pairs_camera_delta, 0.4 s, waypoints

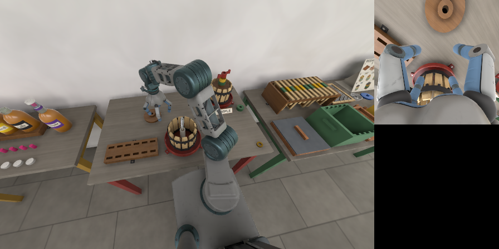R -178 -83 799, 1 60 80, 98 -15 10, 101, tips 0 -60 157, 63 0 158, 0 61 158, -61 0 157. Base. Head -12 54. Camera 761, 0 -59 -81

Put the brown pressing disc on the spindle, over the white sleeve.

position x=-51 y=-11 z=+77 rotation rx=+0.8 ry=-0.2 rz=+0.1 grip=-35 thumb thumb_x=+0 thumb_y=+18 thumb_z=+0 index index_x=-19 index_y=+0 index_z=+0 middle middle_x=+0 middle_y=-19 middle_z=+0 ring ring_x=+19 ring_y=+0 ring_z=+0 | base forward=+0 left=+0 turn_left=+0.0
